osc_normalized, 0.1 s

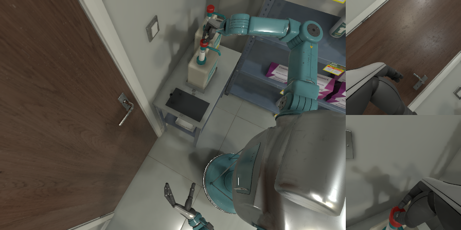R 486 -514 424, 38 15 -91, 45 -89 4, 3, tips 16 33 124, 16 58 125, 6 44 74. L 377 161 261, 35 -93 7, -92 -36 -12, 96, tips 15 12 123, 21 -106 124, 4 -106 125. Base. Camera 362 143 1131, 18 -31 -93, -94 -35 -6

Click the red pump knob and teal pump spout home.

[0.000, 0.000, -0.017, 0.000, 0.000, 0.000, 1.00, 0.009, 0.063, -0.023, 0.011, -0.066, -0.029, 0.000, 0.001, -0.007, 0.000, 0.000, 0.000, 0.000, 0.000, 0.000, -1.00, 0.000, 0.000, 0.000, 0.000, 0.000, 0.000, 0.000, 0.000, 0.000, 0.000, 0.000, 0.000]
